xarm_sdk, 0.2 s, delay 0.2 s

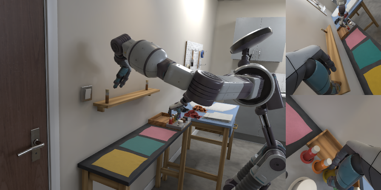R 639 -330 871, 4 -24 -97, 100 8 2, 21, tips 21 34 154, 30 75 156, 6 76 155. L 706 518 1256, 36 6 -93, -17 99 0, 38, tips 21 -28 154, 30 -87 155, 6 -87 155. Base. Camera 51 1520 1437, 44 -88 -19, -89 -46 6
right.set_servo_cartesian([638.6, -329.5, 871.0, 178.7, 14.1, 94.3])
right.set_gripper_position(153)
right.move_thumb(21.5, 33.6, 153.7)
right.move_index(29.9, 75.0, 155.8)
right.move_middle(5.9, 76.0, 154.7)
left.set_servo_cartesian([706.1, 517.9, 1256.0, -179.9, 21.5, -170.5])
left.set_gripper_position(274)
left.move_thumb(21.0, -28.1, 153.6)
left.move_index(29.9, -86.7, 155.0)
left.move_middle(5.7, -87.1, 154.6)
base.move(0.0, 0.0, 0.0)

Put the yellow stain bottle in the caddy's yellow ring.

right.set_servo_cartesian([638.6, -329.6, 871.3, 178.7, 14.1, 94.3])
right.set_gripper_position(212)
right.move_thumb(21.4, 28.0, 152.6)
right.move_index(29.9, 80.7, 154.7)
right.move_middle(5.9, 82.8, 153.6)
left.set_servo_cartesian([706.1, 518.1, 1256.2, -179.9, 21.5, -170.5])
left.move_thumb(21.1, -28.2, 153.6)
left.move_index(29.9, -86.9, 155.0)
left.move_middle(5.7, -87.0, 154.6)
base.move(-0.1, -0.2, 0.0)
